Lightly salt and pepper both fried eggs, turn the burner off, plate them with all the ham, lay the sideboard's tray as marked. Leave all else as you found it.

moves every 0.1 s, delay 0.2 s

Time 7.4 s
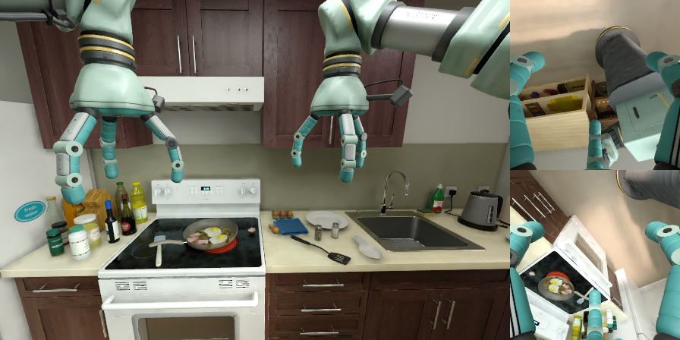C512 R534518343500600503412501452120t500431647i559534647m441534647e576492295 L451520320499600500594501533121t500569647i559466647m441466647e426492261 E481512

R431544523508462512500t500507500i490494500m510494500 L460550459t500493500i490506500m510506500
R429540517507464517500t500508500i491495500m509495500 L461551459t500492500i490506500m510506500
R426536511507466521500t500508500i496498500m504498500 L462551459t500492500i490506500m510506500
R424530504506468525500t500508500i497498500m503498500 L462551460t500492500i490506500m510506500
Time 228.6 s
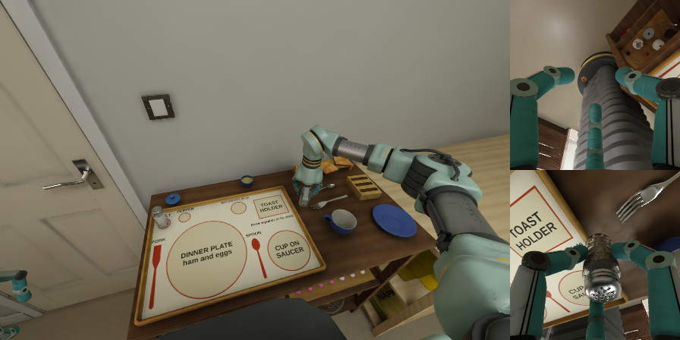C540 R546637376501600500572499431032t500483645i522516646m477516646e595571326 L380616276500600500508500600053t500535646i530482647m470483646e356553209 E485540

Rt501507497
Rt501507497
Rt501507497 B500501503
Rt501507497 B501503512
Rt501507497 B502506526
Rt501507497 B503509541
Rt501507497 B503512553
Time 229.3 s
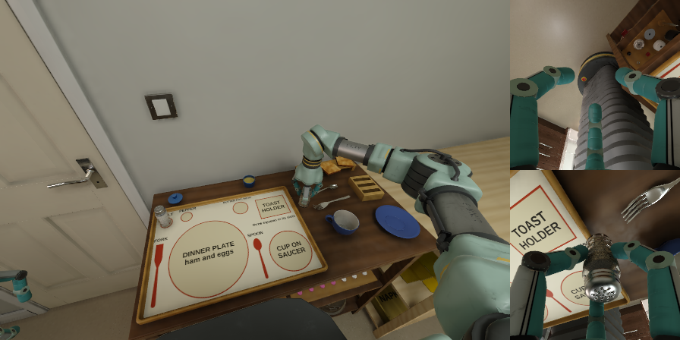C540 R545637376500600500572500431032t500483645i522516646m477516646e595571325 L380615276500600500508500600053t500535646i530482647m470483646e356553210 E485540

Rt501507497 B504514564
Rt501507497 B504516572
Rt501507497 B504518577
Rt501507497 B504519580
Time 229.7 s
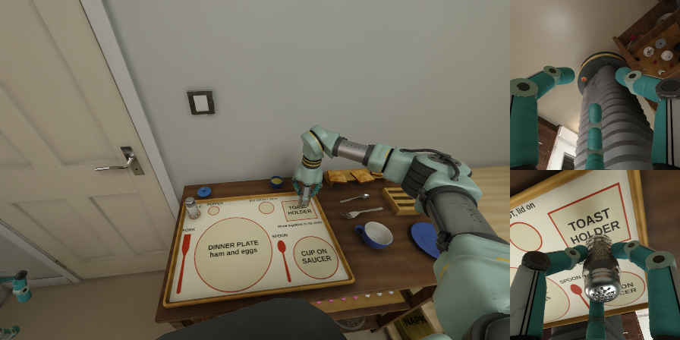C541 R545637376500600500572499431032t500483645i522516646m477516646e598571323 L380616276500600500508500600053t500535646i530482647m470483646e356553213 E485540

Rt501507497 B504518580
Rt501507497 B504517577
Rt501507497 B504516571
Rt501507497 B504514563
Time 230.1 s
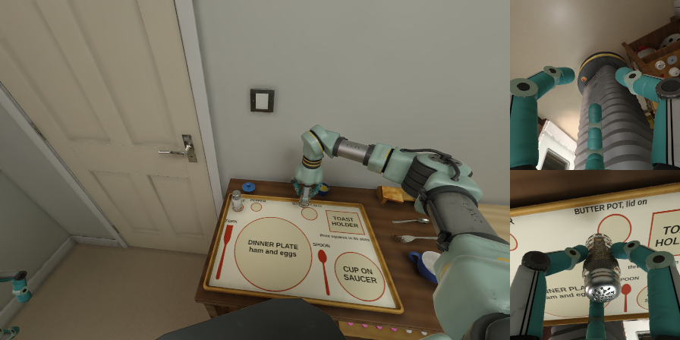C540 R546637376501600500572499431032t500483645i522516646m477516646e599571323 L381616276500600500508500600053t500535646i530482647m470483646e357553213 E485540

Rt501507497 B503512553
Rt501507497 B502509541
Rt501507497 B502506527
Rt501507497 B501503513
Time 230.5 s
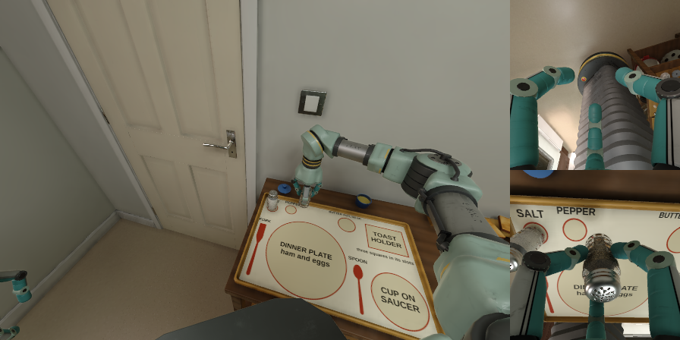C540 R546637376501600500572499431032t500483645i522516646m477516646e598571324 L381616276500600500508500600053t500535646i530482647m470483646e357553211 E485540

Rt501507497
Rt501507497
Rt501507497
Rt501507497
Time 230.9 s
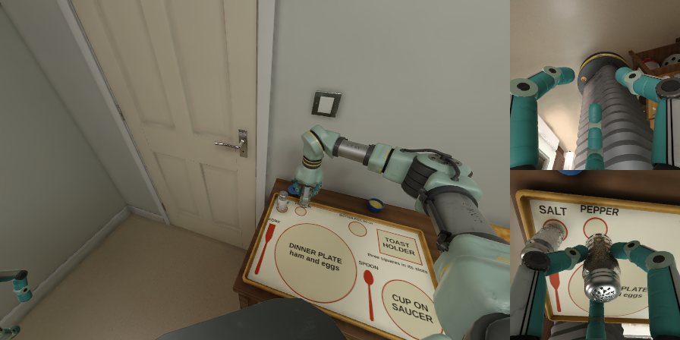C540 R546637376501600500572499431032t500483645i522516646m477516646e595571326 L381616276500600500508500600053t500535646i530482647m470483646e357553209 E485540

Rt501507497
Rt501507497
Rt501507497
Rt501507497
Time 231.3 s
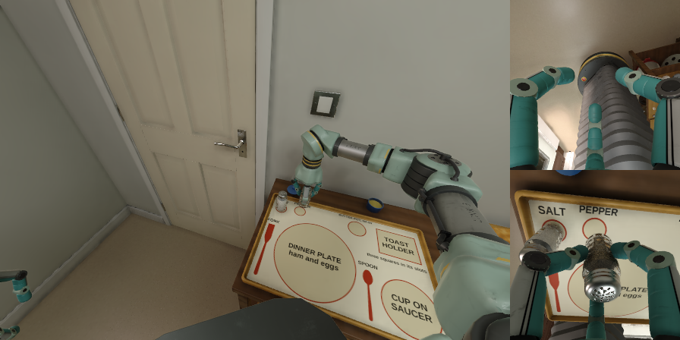C540 R546637376501600500572499431032t500483645i522516646m477516646e595571326 L380616276500600500508500600053t500535646i530482647m470483646e356553209 E485540

Rt501507497
Rt501507497
Rt501507497
Rt501507497
R500500499t501507497
R500503500t501507497
R499508501t501507497
R498515502t501507497
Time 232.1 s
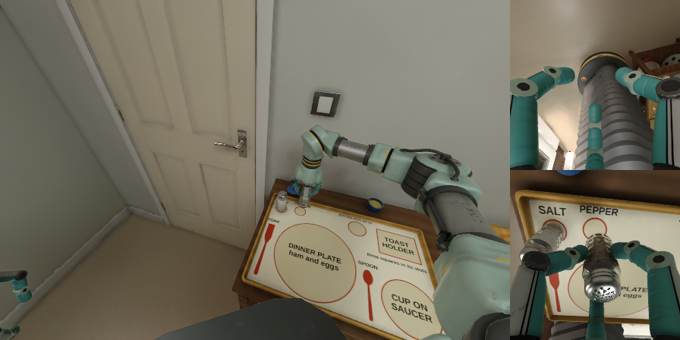C540 R546637376501600500572499431032t500483645i522516646m477516646e595571326 L380616276500600500508500600053t500535646i530482647m470483646e356553209 E485540

R498520502t501507497
R498523501t501507497
R499521500t501507497
R500516499t501507497
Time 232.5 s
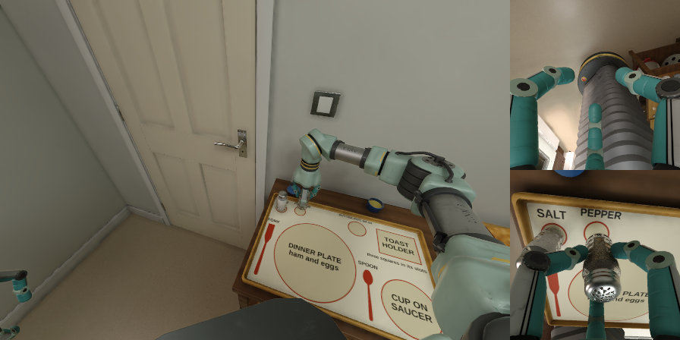C540 R545642377501600500572499431032t500483645i522516646m477516646e593573326 L380616276500600500508500600053t500535646i530482647m470483646e356553209 E485540

R501510499t501507497
R501505499t501507497
R500502499t501507497
Rt501507497
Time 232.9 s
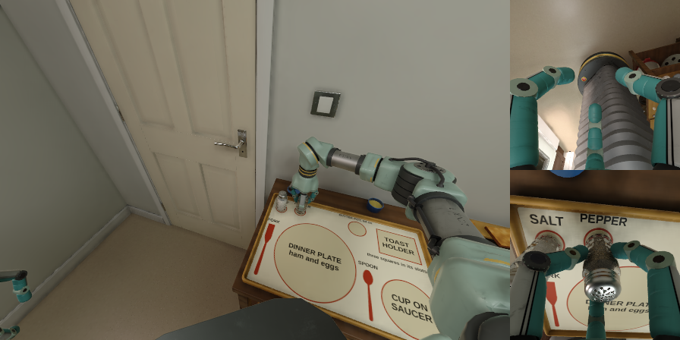C540 R545648377501600499572499431032t500483645i522516646m477516646e592577326 L380616276500600500508500600053t500535646i530482647m470483646e356553209 E485540

Rt501507497
R501499499t501507497
Rt501507497
Rt501507497
Rt501507497
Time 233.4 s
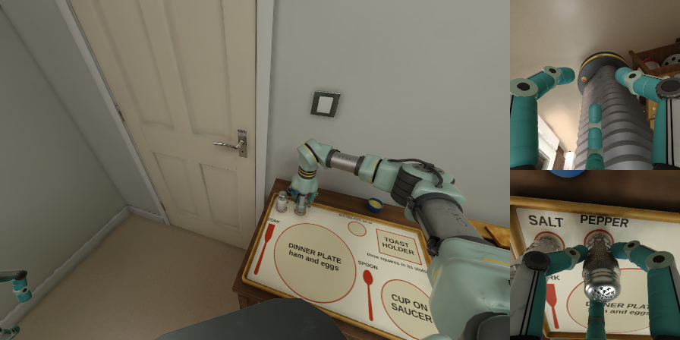C540 R544649377501600500572499431032t500483645i522516646m477516646e591577326 L380616276500600500508500600053t500535646i530482647m470483646e356553209 E485540

Rt501507497i479494491
Rt501507497
R502499499t501507497
Rt501507497
Rt501507497
Rt501507497
Rt501507497
Rt501507497
R501500499t501506497i483494493m517494493
Rt500502499i493498498m507498498
Rt500499500i501500500m499500500
Rt500498500i502501500m499501500
Rt500497500i502502500m498502500
Rt500496500i503502500m497502500
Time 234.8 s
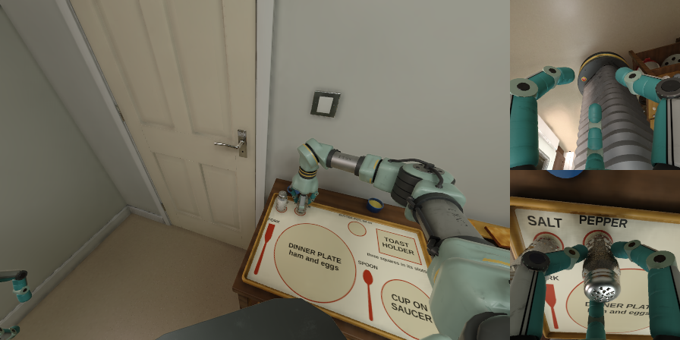C540 R545649377501600500572499431035t500482645i524516647m476517646e592577326 L380616276500600500508500600053t500535646i530482647m470483646e356553209 E485540

Rt500484501i510505500m490505500
Rt500478501i515507500m485507500
Rt500481501i511504500m489504500
Rm495501500
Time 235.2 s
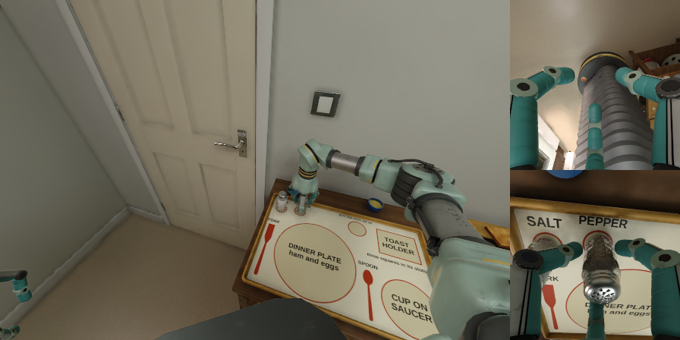C540 R545650377501600500572499431051t500471646i530520647m470520647e591577326 L380616276500600500508500600053t500535646i530482647m470483646e356553209 E485540

Ri501499500m499499500
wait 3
R500498499
R500493499
R501488499
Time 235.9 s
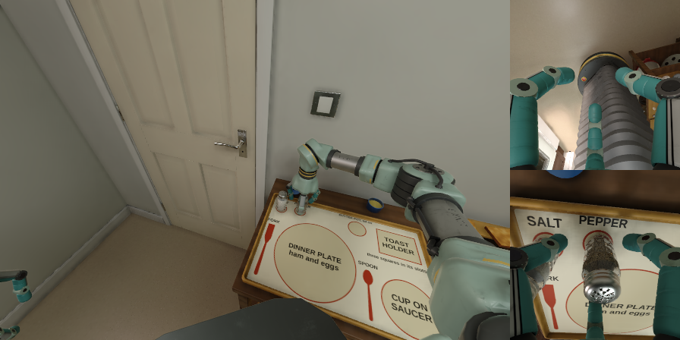C540 R545650377501600500572499431072t500457647i538522647m462522647e592577326 L380616276500600500508500600053t500535646i530482647m470483646e356553209 E485540

R501478499
R502470499
R505463499500504500500
R511460499500509501500
